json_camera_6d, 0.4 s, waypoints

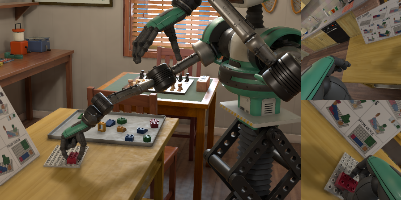R -277 201 1579, -2 96 27, -100 -3 3, 17, tips 14 24 124, 15 68 125, 7 45 62, -10 43 56, -22 42 51. L 20 -114 1177, -2 96 26, 96 -6 27, 96, tips 15 12 123, 21 -106 124, 4 -106 125, -13 -107 122, -28 -104 102. Base. Camera 637, 2 -97 -26
{"right": {"position": [-0.277, 0.201, 1.579], "rotation": [-0.036, 0.270, -0.962, -0.999, -0.033, 0.028], "gripper": 0.017, "thumb": [0.014, 0.024, 0.124], "index": [0.015, 0.068, 0.125], "middle": [0.007, 0.045, 0.062], "ring": [-0.010, 0.043, 0.056], "little": [-0.022, 0.042, 0.051]}, "left": {"position": [0.020, -0.114, 1.177], "rotation": [-0.279, -0.258, 0.925, 0.960, -0.059, 0.273], "gripper": 0.096, "thumb": [0.015, 0.012, 0.123], "index": [0.021, -0.106, 0.124], "middle": [0.004, -0.106, 0.125], "ring": [-0.013, -0.107, 0.122], "little": [-0.028, -0.104, 0.102]}, "base": [0.000, 0.000, 0.000]}

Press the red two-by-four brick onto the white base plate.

{"right": {"position": [-0.276, 0.184, 1.576], "rotation": [-0.036, 0.270, -0.962, -0.999, -0.031, 0.028], "gripper": 0.030, "thumb": [0.015, 0.015, 0.124], "index": [0.015, 0.078, 0.125], "middle": [0.007, 0.043, 0.068], "ring": [-0.010, 0.042, 0.060], "little": [-0.021, 0.041, 0.055]}, "left": {"position": [0.020, -0.114, 1.177], "rotation": [-0.279, -0.258, 0.925, 0.960, -0.058, 0.273], "gripper": 0.096, "thumb": [0.015, 0.012, 0.123], "index": [0.021, -0.106, 0.124], "middle": [0.004, -0.106, 0.125], "ring": [-0.013, -0.107, 0.122], "little": [-0.028, -0.104, 0.102]}, "base": [0.000, 0.000, 0.000]}
